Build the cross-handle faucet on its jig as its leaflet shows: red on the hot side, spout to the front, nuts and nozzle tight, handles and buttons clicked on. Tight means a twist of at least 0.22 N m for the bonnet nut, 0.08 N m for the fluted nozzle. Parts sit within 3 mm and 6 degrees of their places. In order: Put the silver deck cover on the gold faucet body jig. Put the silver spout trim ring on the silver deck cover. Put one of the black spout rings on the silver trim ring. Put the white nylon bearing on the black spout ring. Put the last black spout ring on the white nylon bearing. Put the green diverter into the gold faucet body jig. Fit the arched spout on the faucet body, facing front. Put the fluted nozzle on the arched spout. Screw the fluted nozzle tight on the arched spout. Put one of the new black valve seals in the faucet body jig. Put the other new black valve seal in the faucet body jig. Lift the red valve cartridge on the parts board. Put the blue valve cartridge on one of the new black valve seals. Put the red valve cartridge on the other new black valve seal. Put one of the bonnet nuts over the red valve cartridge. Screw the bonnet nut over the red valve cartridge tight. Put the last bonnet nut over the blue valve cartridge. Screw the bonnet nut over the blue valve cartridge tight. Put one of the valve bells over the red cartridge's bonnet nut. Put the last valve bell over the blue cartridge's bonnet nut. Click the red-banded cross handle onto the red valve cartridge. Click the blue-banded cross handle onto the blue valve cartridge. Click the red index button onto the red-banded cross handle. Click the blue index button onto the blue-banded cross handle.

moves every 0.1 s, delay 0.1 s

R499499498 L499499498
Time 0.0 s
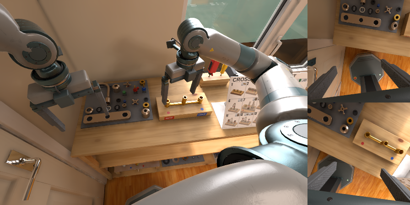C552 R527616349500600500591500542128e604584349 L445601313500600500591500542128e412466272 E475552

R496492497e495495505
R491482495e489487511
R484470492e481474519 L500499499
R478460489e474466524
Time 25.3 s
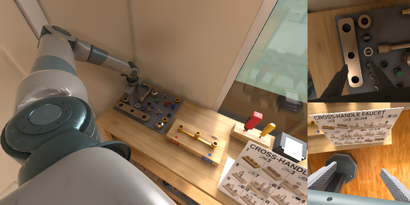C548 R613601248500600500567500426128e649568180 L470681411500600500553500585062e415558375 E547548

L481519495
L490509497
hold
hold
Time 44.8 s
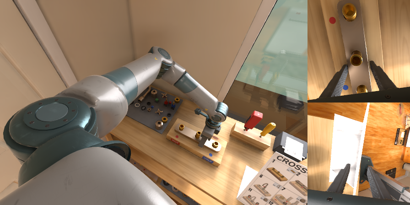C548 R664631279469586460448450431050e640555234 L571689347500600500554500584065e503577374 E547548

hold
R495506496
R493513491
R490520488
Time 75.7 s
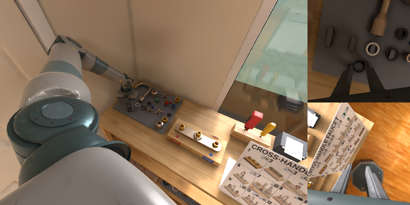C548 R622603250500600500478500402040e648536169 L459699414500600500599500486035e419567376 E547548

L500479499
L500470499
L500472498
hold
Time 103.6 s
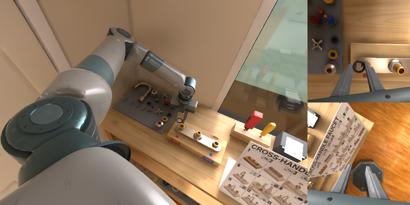C548 R622603250500600500478500402040e647536168 L539674372500600500592500460034e468564385 E547548

L555490455
L547498462
L535505471
L521508482
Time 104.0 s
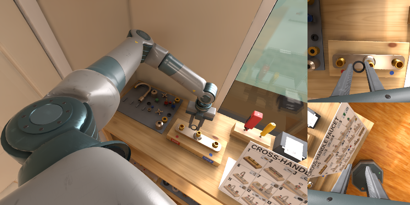C548 R622603250500600500478500402040e647536168 L558671357500600500592500460034e487565382 E547548

hold
hold
hold
hold
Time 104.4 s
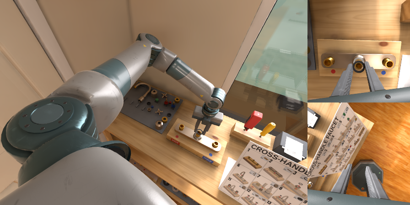C548 R622603250500600500478500402040e647536168 L564673352500600500592500460034e493567380 E547548

hold
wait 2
L498500500
hold
hold
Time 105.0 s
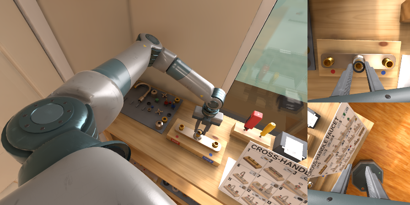C548 R622603250500600500478500402040e647536168 L564673352500600500592500460034e493567380 E547548

L498500500
L497502500
L498506500
L498510500
L499514500
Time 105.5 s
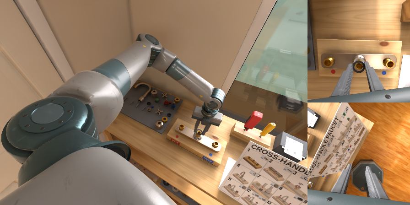C548 R622603250500600500478500402040e647536168 L563673352500600500592500460034e493567380 E547548

L499517500501500500500
L498518499
L498515500
L498511500
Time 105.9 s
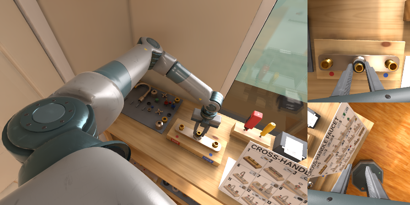C548 R622603250500600500478501402040e647536168 L563679352500600500592500460034e494570380 E547548

L498507500
hold
hold
hold
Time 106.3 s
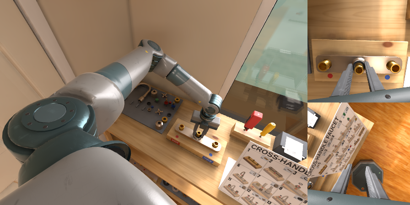C548 R622603250500600500478500402040e647536168 L563681352500600501592500460034e494572379 E547548

hold
L498502500500500500514
L498502500500500500511
L499502499
hold
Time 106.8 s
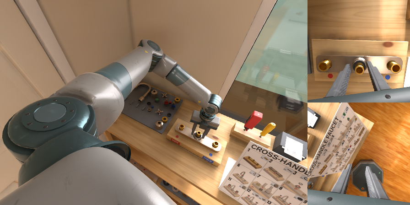C548 R622603250500600500478501402040e647537169 L563681353500600501592500460048e494572379 E547548

hold
hold
hold
hold
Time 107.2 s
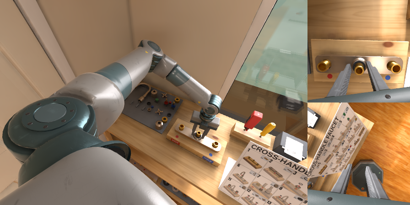C548 R622603250500600500478500402040e647536168 L563682352500600501592500460045e494573379 E547548

hold
L499492500
L499484500
L499475500
L498471502
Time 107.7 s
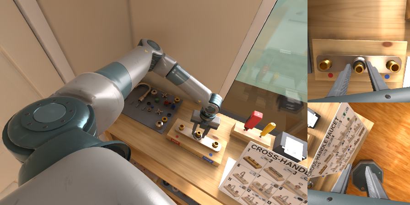C548 R622603250500600500478500402040e647536168 L563679352500600501592500460045e493572379 E547548

L492472510e491481506
L484477521500499500500
L473485536
L464494547499498500500
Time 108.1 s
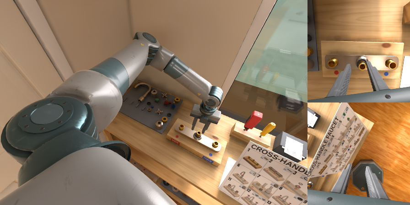C548 R622603250500600500478501402040e647536168 L561671356500600501592500461045e490566381 E547548

L459500555
L457504558500498500500
L457506558500498500500e460497505
L458507558501498500488
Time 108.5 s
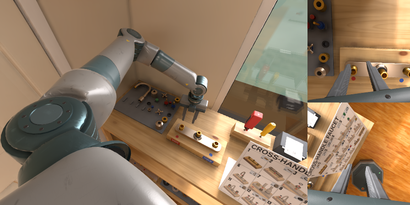C548 R622603250500600500478500402040e647536168 L551671370500600500593500462045e476564384 E547548

L458507558500498500500
L458507558500498500500
L457506559
L457506559501498500500
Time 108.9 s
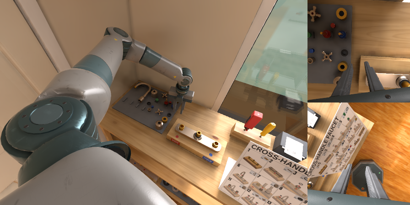C548 R622603250500600500478501402040e647536168 L536674391500600500593500464033e464563385 E547548

L457506558501498500500
L457507558
L458507558501498500500e488504499
L459508558501498500500
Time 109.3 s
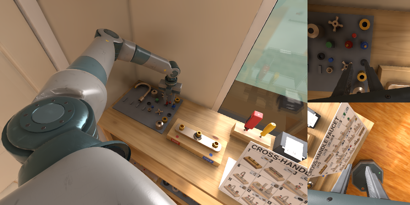C548 R622603250500600500478500402040e647536168 L524676410500600500594500466033e455564385 E547548

L460514555
L462520552501498500500
L468524542
L476522532
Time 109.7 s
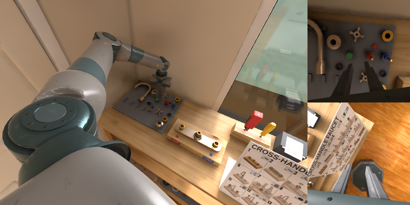C548 R622603250500600500478500402040e647536168 L513680425500600500595500468033e453567384 E547548

L486515518
L493508509
L497502502
hold
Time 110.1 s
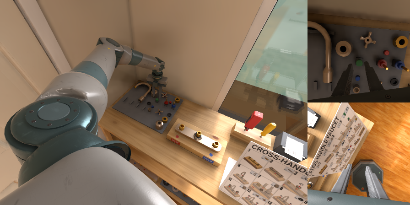C548 R622603250500600500478500402040e647536168 L507686433500600500595500469033e455572383 E547548

hold
hold
hold
L500498499
L501498499
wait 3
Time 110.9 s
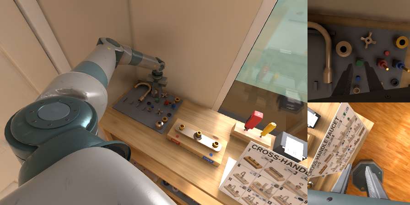C548 R622603250500600500478500402040e647536168 L507686434500600501595500469033e455572383 E547548

L500507497
L501515496499500500500
L501520496
L501519497
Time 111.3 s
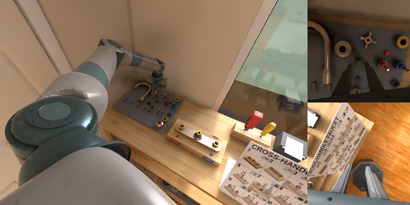C548 R622603250500600500478500402040e647536168 L507689433500600500595500468033e456573383 E547548

L500515499
L500509499
L500505499
hold
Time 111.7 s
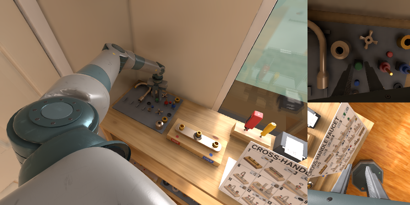C548 R622603250500600500478500402040e647536168 L507694433500600499595500468033e458577382 E547548

hold
L499499499500499500492
hold
hold
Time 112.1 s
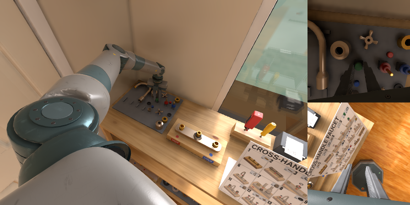C548 R622603250500600500478500402040e647536168 L507694433500600500595500469025e459578382 E547548

hold
L500498499500500500487
hold
L500497499
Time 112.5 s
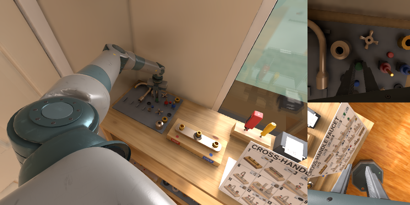C548 R622603250500600500478500402040e647536168 L507694433500600499595500469021e459578382 E547548

L500488499
L499478498
L499466499
L499460498
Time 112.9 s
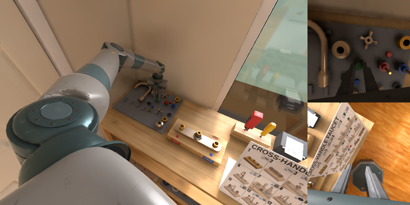C548 R622603250500600500478500402040e647536168 L507691433500600500595500469021e458576383 E547548

L500468498
L500480498
L500492498500500501500
hold
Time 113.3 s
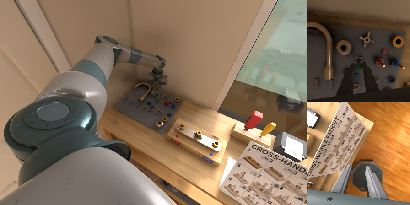C548 R622603250500600500478500402040e648536168 L508682433500600500595500469021e453570384 E547548

L500498499
hold
L499498499
hold
hold
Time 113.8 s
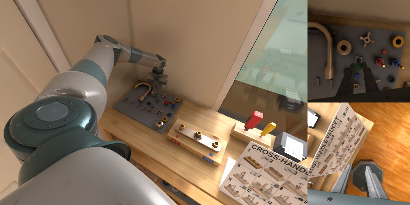C548 R622603250500600500478500402040e647536168 L507681433499600500595501469021e453570384 E547548

L499499499
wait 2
L507496487e503495501
L516493474e503492502
L527489460e503486502
